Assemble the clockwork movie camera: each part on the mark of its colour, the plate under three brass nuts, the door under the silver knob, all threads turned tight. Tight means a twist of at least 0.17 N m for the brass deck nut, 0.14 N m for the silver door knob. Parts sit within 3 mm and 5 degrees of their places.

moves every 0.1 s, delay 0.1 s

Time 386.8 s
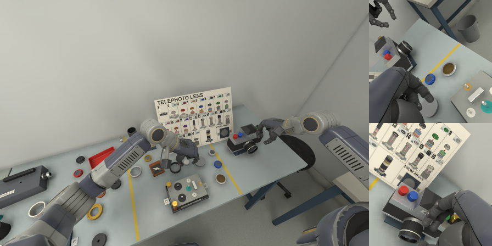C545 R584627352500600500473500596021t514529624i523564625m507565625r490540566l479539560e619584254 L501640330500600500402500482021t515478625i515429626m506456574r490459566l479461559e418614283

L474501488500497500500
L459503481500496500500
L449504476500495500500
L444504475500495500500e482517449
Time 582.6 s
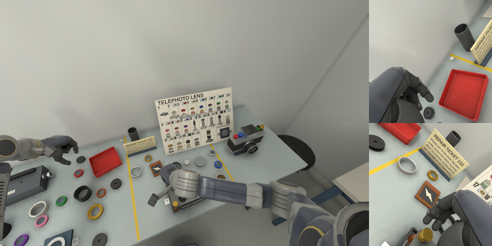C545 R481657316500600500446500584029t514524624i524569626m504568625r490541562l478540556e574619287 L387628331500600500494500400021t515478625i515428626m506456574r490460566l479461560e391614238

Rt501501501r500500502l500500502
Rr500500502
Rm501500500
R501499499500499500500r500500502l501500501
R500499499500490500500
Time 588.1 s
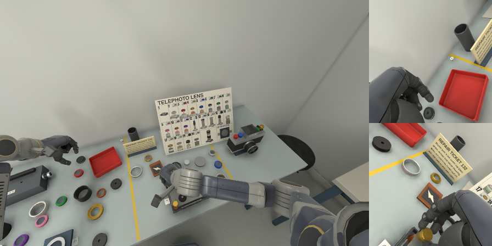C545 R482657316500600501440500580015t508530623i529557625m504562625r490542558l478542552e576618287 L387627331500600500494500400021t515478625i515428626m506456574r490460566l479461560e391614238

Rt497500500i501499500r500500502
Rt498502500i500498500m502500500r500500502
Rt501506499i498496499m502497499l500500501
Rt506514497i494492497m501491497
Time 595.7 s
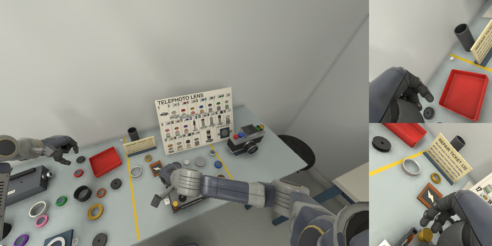C545 R481657316500600500440500580021t512527625i529561625m505564625r490541559l479540553e576618287 L387628331500600500494500400021t515478625i515428626m506456574r490460566l479461560e391614238

Rt495503500i503496500m505501500
Rt500509499i498494499m502496499r500500501
Rt506517497i494491498m500490498
Rt508521495i492489497m499488497r500500501
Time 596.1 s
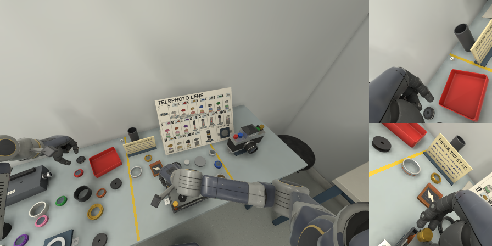C545 R482658316500600500440500580011t508533624i529555625m510562624r490541561l479540555e576618287 L387627331500600500494500400021t515478625i515428626m506456574r490460566l479461560e390614238

Rt511517496i494493498m498488497l500500501
hold
Rt511517495i496493497m496489496
Rt511518494i496493497m496489496
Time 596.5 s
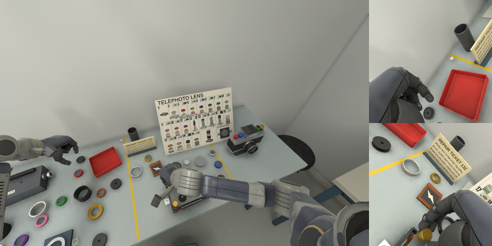C545 R482657316500600500440500580011t510532625i527556626m510561625r490542562l479540555e576618287 L387628331500600500494500400021t515478625i515428626m506456574r490460566l479461560e391614238

Rt511519494i495493497m496488496
Rt511519493i494493496
Rt512520493m497487495
Ri496492496m497487495r500499501
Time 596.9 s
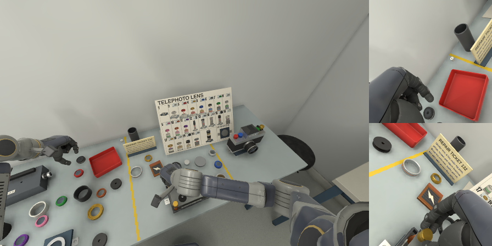C545 R482657316500600501440500580012t511532625i522560626m507558625r490542562l479540556e576618287 L387628331500600500494500400021t515478625i515428626m506456574r490460566l479461560e391614238

Ri497491496
Rt508500500i498502500m497500500
Rt508496500i500504500m495504501
Rt507495500i502504500
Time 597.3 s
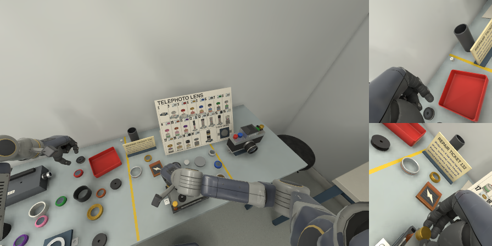C545 R482657316500600500440500580014t517530625i520564626m503555625r490541562l479540556e575618287 L387627331500600500494500400021t515478625i515428626m506456574r490460566l479461560e390614238

Rt501497500i504501500m498506501
Rt493498500i507498500m504507500
Rt489500500i509494500m508507500
Rt489501500i508493500m509506500
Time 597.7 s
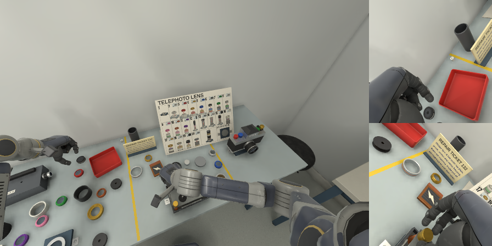C545 R482657316500600500440500580021t513527625i528563626m504564625r490541562l479540556e576618287 L387628331500600500494500400021t515478625i515428626m506456574r490460566l479461560e391614238

Rt495506499i503493499m506500499
Rt502514498i496491498m502493498
Rt507520496i492489497m500487497
Rt511518496i494492498m498487496
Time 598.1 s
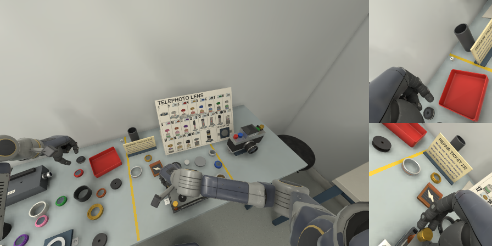C545 R482658316500600500440500580011t509533624i528555625m510562625r490541562l479540556e576618287 L387627331500600500494500400021t515478625i515428626m506456574r490460566l479461560e390614238

Ri495493498
Rt511517495i496493497
Rt510518494i495493497m496489496
hold
Rt511519493i495493496m496488496
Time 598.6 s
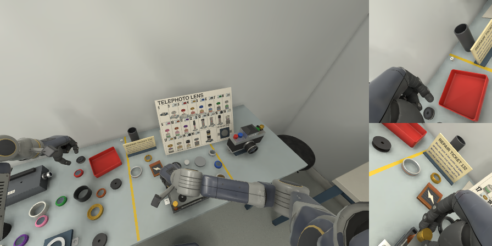C545 R481657316500600500440500580012t510533625i526557626m509561625r490541562l479540556e576618287 L387627331500600500494500400021t515478625i515428626m506456574r490460566l479461560e390614238

Rt511520493i495493496m496488496
Ri495492496m496487496
hold
Rt506518495m499493498
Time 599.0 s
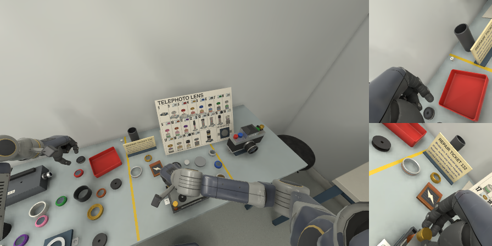C545 R482658316500600500440500580011t511532624i522561626m504556625r490541562l479540556e576618287 L387627331500600500494500400021t515478625i515428626m506456574r490460566l479461560e390614238

Rt506510497i499494498m499497499
Rt508500499i500502499m497503500
Rt509495500i500505500m496505501
Rt508496500i501504500
R500499499500500500500t501497500i503501500m500504500
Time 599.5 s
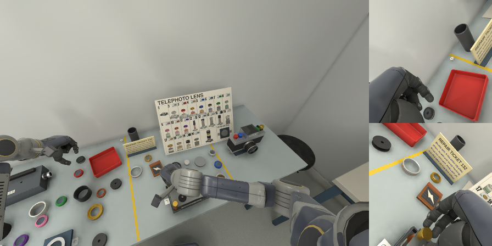C545 R482658316500600500440500580017t519529624i521565625m500558625r490541562l479540556e575618287 L387627331500600500494500400021t515478625i515428626m506456574r490460566l479461560e390614238

Rt496498500i505499500m502504500
Rt495499500i505498500m503504500
Rt501500500i499500500m499500500
Rt501500500i498502500m502503500r500500502l500499502
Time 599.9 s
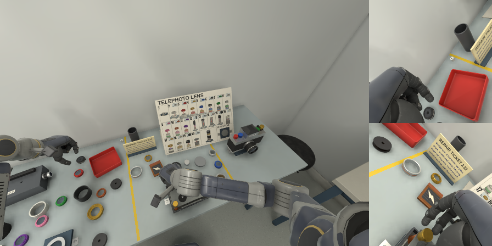C545 R481657316500600500440500580021t516527624i526564625m502562625r490541562l479540556e575618288 L387628331500600500494500400021t515478625i515428626m506456574r490460566l479461560e391614238

Rt499500500m504505500r500499503l500498503
Rt497502500i500498500m505500500r500500503l500499504
Rt498505500i500495500m503496500
Rt499505500i500495500
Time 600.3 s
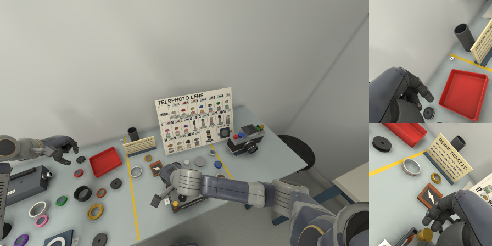C545 R481657316500600500440500580022t515528624i524565626m506564625r491540565l478539559e575618288 L387627331500600500494500400021t515478625i515428626m506456574r490460566l479461560e391614238

Rt500505500i500494500m500495500
Rt500500499i500494500m500499500
Rt500503499i499498499m500498499
Rt502519494i498492496m500492496r500500498l501500498
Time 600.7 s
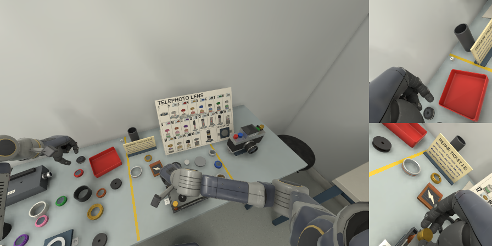C545 R481657316500600500440500580016t515530625i524560626m506561626r491541566l478539560e575618288 L387627331500600500494500400021t515478625i515428626m506456574r490460566l479461560e391614238

Rt503530489i497487494m499487494r500500497
Rl501500497
Rr499500497l501500497
Rr499500497
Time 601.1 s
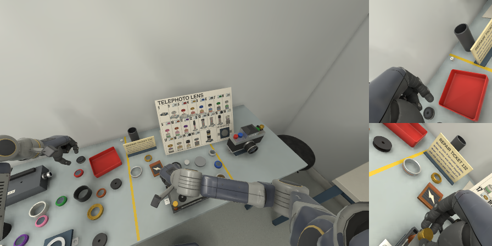C545 R481658316500600500440500580012t515532624i524559625m506560625r491541563l479539558e575618288 L387627331500600500494500400021t515478625i515428626m506456574r490460566l479461560e390614238

Rm500488494l500500498
Rt503528488m500487494r500500497l500500498
Rt504531486i497485494m500486493l500500498
Rt505535483i497483493m500484492r500501497l500501498
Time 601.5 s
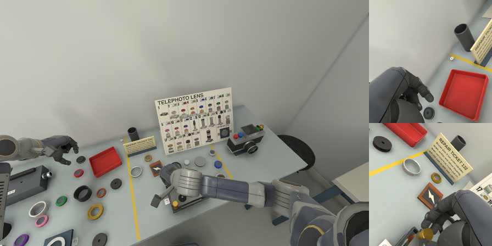C545 R481658316500600500440500580012t515533624i524559625m506560625r490540560l479539554e575618288 L387627331500600500494500400021t515478625i515428626m506456574r490460566l479461560e390614238

Rt505537481i497482492m499483491l500501498
Rr500501498
Rr500501498l500501498
R501499500i495483493
hold
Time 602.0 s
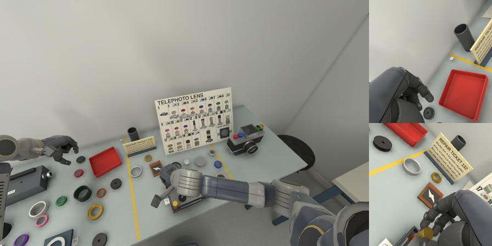C545 R482658316500600500440500580009t515534624i526559625m503557624r490542557l478541551e575618288 L387627331500600500494500400021t515478625i515428626m506456574r490460566l479461560e390614238

Rt504535482r500502499l500501500
R501499500
hold
hold
R501499499
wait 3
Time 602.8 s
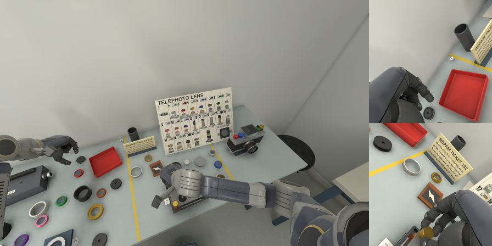C545 R482658315500600500440500580009t515535623i525560625m502557624r490543555l478542551e576618287 L387627331500600500494500400021t515478625i515428626m506456574r490460566l479461560e390614238

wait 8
R501499500500502500500
R501499500500504500500
R501499499500504500500
R501499500500504500500
R501499500500504499500
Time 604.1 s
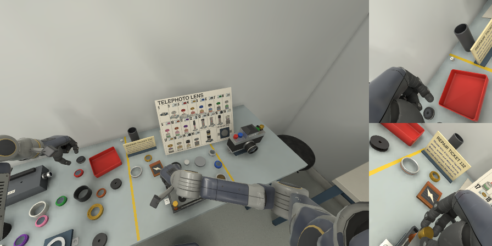C545 R482658315500600500444500583009t514535623i525560625m502557624r490543555l478542551e575619286 L387627331500600500494500400021t515478625i515428626m506456574r490460566l479461560e391614238

R501499500500504499500
R501499500500504500500
R501499500500504500500
R501499500500504500500
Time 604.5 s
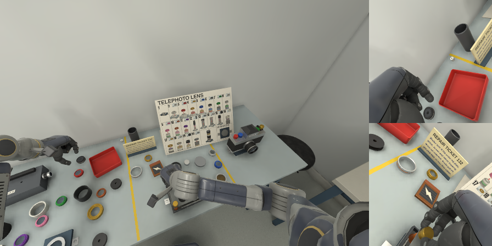C545 R482658315500600500449500586009t514535623i525560625m502558624r490543555l478542551e573621286 L387627331500600500494500400021t515478625i515428626m506456574r490460566l479461560e391614238

R501499500500504500500
R501499500500505500500t508534483
R501499500500505500500
R502499500500504500500
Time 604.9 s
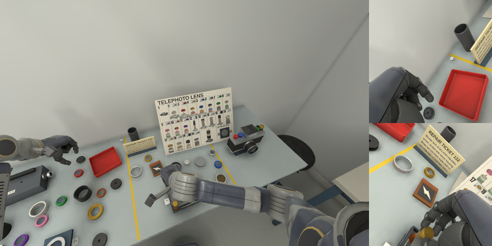C545 R482658315500600500454500589009t513535623i525559625m502558624r490543555l478542551e571622285 L387627331500600500494500400021t515478625i515428626m506456574r490460566l479461560e390614238

R502499500500504500500
R501499500500504500500
R501499500500503499500
hold
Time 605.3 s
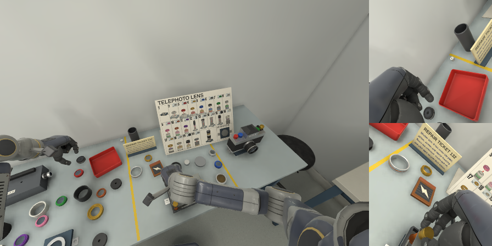C545 R482658315500600500458500591009t513535623i525559625m502558624r490543555l478542551e570623284 L387628331500600500494500400021t515478625i515428626m506456574r490460566l479461560e391614238

R502499500500502500500
Rt510535482
R502499500500502500500
hold
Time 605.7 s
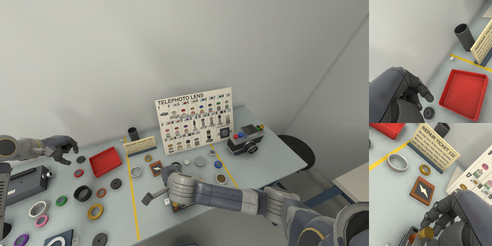C545 R482658315500600500460500592009t513535623i525559625m502558624r490543555l478542551e570623284 L387628331500600500494500400021t515478625i515428626m506456574r490460566l479461560e391614238

R502499500500502500500
hold
R501499500500502499500
R501499500500503499500
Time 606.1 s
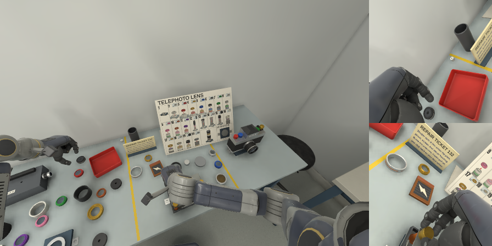C545 R482658315500600500462500592009t513535623i525559625m502558624r490543555l478542551e569623284 L387628331500600500494500400021t515478625i515428626m506456574r490460566l479461560e391614238

hold
R502499500500502500500
hold
R502499500500502500500
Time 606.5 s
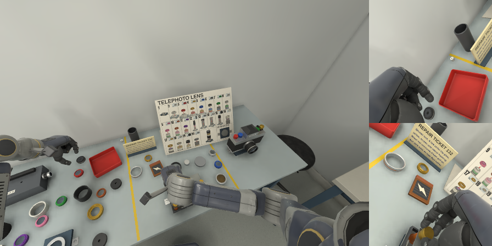C545 R482658315500600500464500593009t513535623i525559625m502558624r490543555l478542551e568624283 L387628331500600500494500400021t515478625i515428626m506456574r490460566l479461560e391614238

Rt511535482i496481492
R502499500501502500500
R501499500501502500500
R500499500500502500500
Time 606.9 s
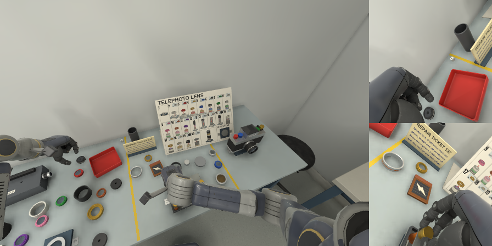C545 R482658315500600500466500594007t515535623i527558625m502557624r490543555l478542551e568624283 L387627331500600500494500400021t515478625i515428626m506456574r490460566l479461560e390614238

R500499500500503500500
R500499500500504500500
R500499500500504500500
R500499500500504500500
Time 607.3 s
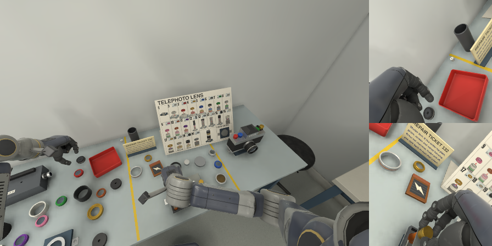C545 R482658315501600500470500595007t514535623i528558625m503556623r490543555l478542551e566625283 L387627331500600500494500400021t515478625i515428626m506456574r490460566l479461560e390614238

R500499500500504500500t511535482i492481491
R500499500500504500500t505534483i493483493
hold
Ri496479491m503488494
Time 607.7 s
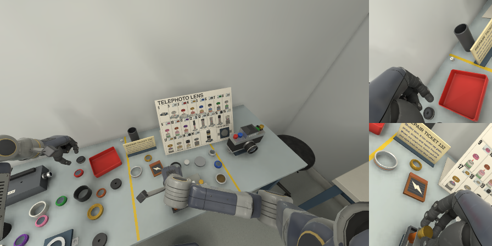C545 R482658315501600500475500597008t513536623i525561626m503555623r490543555l478542551e565625282 L387627331500600500494500400021t515478625i515428626m506456574r490460566l479461560e390614238

hold
hold
Rt504523490i495487495m499492496
Rt501506498i498497499m499498499
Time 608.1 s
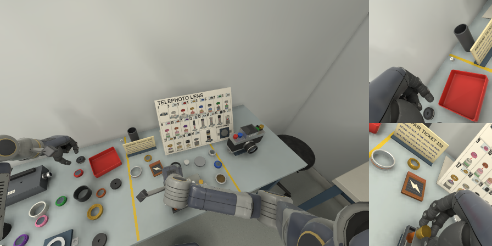C545 R482658315501600500476500597007t513536623i528560626m506555623r490543555l478542551e564625282 L386627331500600500494500400021t515478625i515428626m506456574r490460566l479461560e390614238

Rt500499500i499501500m499501500
Rt501498500i500502500m500503500
Rt501497500i500503500m499504500
Rt501496500i500505500m499506500r500499501l500500501
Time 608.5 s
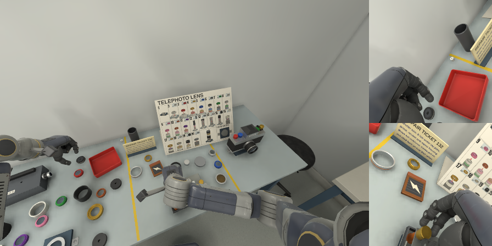C545 R482657316501600500476500597012t513532624i528562626m505557624r490543555l478542551e565625282 L387627331500600500494500400021t515478625i515428626m506456574r490460566l479461560e390614238

Rt502487500i499511500m500515501r500498504l501498503
Ri498509500m501517501l501497504
Rt501493501i497506500m502510501r500498506l500499504
Rm502502501r500499504l500500502
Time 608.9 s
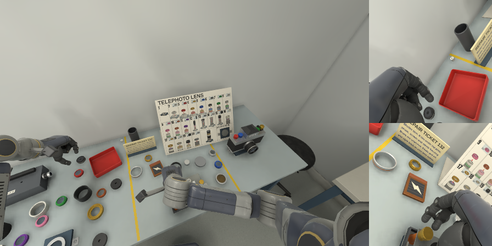C545 R482657315501600500475500597038t514521624i526573626m505574625r490541559l478539554e565625282 L387628331500600500494500400021t515478625i515428626m506456574r490460566l479461560e391614238

Ri498500500l500500502
Rr500500502
Rr500500502l500500502
Rr500500502l501500502
Rr500500502
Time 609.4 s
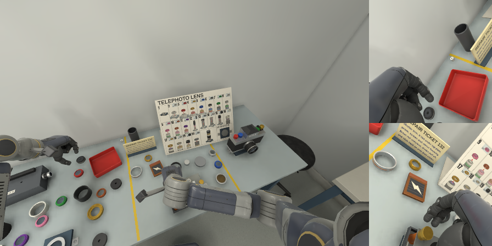C545 R482657315501600500475500597038t515520625i524573626m506573626r490540564l478540558e565625282 L387628331500600500494500400021t515478625i515428626m506456574r490460566l479461560e391614238

Rl501500501
Rl500500501
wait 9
R501500499500493500500
R501500499500486500500
R502499499500484501500
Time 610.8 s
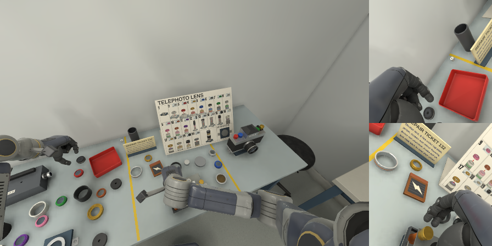C545 R482658315501600500468500595038t515520625i524573626m506573626r490540566l479539559e568624283 L387628331500600500494500400021t515478625i515428626m506456574r490460566l479461560e391614238

R502499499500484501500
R501499499500484500500
R500499499500484500500e514488511
R500500499500484500500
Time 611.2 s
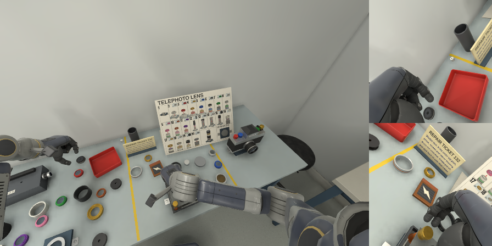C545 R482657315501600500446500584038t515520625i524573626m506573626r490540566l479539559e574620286 L387627331500600500494500400021t515478625i515428626m506456574r490460566l479461560e390614238

R501500500500484500500
R502499500500484500500
R502499499500484501500
R501500499500484501500
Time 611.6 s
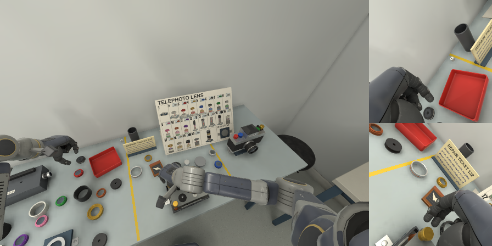C545 R482657315501600500427500568038t515520625i524573626m506573626r490540566l479539559e580614290 L387627331500600500494500400021t515478625i515428626m506456574r490460566l479461560e390614238

R501500499500486500500
R501499500500492500500
hold
hold
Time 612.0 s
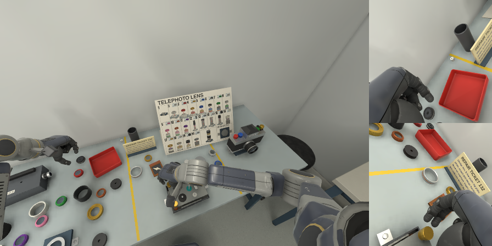C545 R482657315500600500417500555038t515520625i524573626m506573626r490540566l479539559e582610292 L387627331500600500494500400021t515478625i515428626m506456574r490460566l479461560e390614238

R501499499500500500500
hold
Rt500505500i500495500m500495500
Rt500506500i500494500
Rt500506500i500494500m500494500
Rt500506500i500494500m500494500
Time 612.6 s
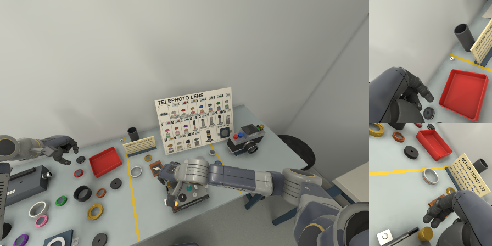C545 R482657315500600500417500555031t515524625i524569626m506570626r490540566l479539559e582610292 L387627331500600500494500400021t515478625i515428626m506456574r490460566l479461560e390614238

Rt500505500i500494500m500494500
Rt500505500i500494500m500494500
Rt500505500i500494500m500494500
Rt500505500i500499500m500499500
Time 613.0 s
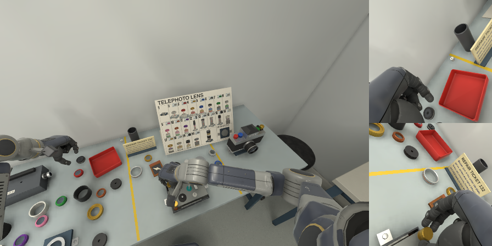C545 R482657315500600500417500555018t515530625i524563626m506563626r490540566l479539559e582610292 L387627331500600500494500400021t515478625i515428626m506456574r490460566l479461560e390614238

Rt501507498i499495498m500496498
Rt502522492i498488496m499489495r500500498l500500498
Rt504534483i497481492m499482491r500500497
Rt505537481i496480491m499481490l501500497
Rt505537481i495480491m499480490r500500497
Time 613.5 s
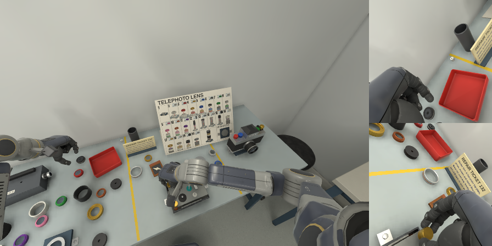C545 R482657315500600500417500555011t515534624i525559625m507561625r490540563l478539557e582610292 L387627331500600500494500400021t515478625i515428626m506456574r490460566l479461560e390614238

Ri495480492r500500497l501501498
Rl501501498
Rr500500497l500500498
Rl500500498
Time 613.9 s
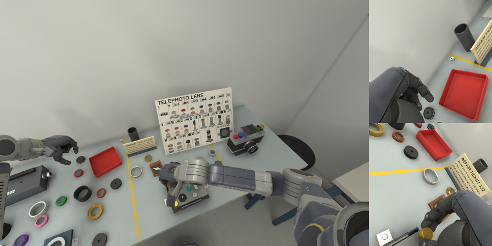C545 R482657315500600500417500555012t515534624i524559626m510561626r491540560l479540554e582610292 L387627331500600500494500400021t515478625i515428626m506456574r490460566l479461560e390614238

Rr499501497l500500498
hold
Rl500501498
hold
Rr500501499
hold
hold
Rr500501499l500501500
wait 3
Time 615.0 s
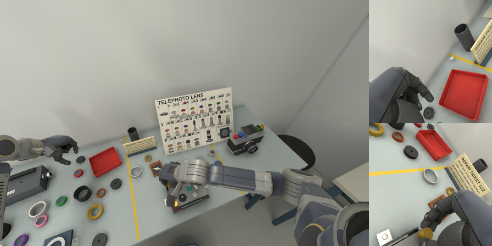C545 R482657315500600500417500555012t515534624i524559626m510561626r490543556l478542551e582610292 L387627331500600500494500400021t515478625i515428626m506456574r490460566l479461560e391614238

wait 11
R501500499500502500500
R501500499500503500500
R501499499500504500500
R501499499500504500500
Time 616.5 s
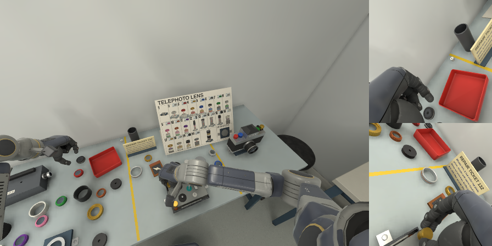C545 R482657315500600500419500559012t515534624i524559626m510561626r490543556l478542551e581612291 L387627331500600500494500400021t515478625i515428626m506456574r490460566l479461560e390614238

R501500499500504500500
R501500499500504500500
R501499499500504500500
R501499499500503500500
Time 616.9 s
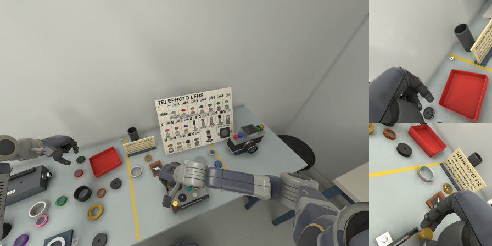C545 R482657315500600500423500563012t514533624i524558625m510562626r490543556l478542551e580613290 L387627331500600500494500400021t515478625i515428626m506456574r490460566l479461560e390614238

R501500499500503500500
R501500499500504500500
R502499499500504500500t508538481i496482492
R502499499500504500500
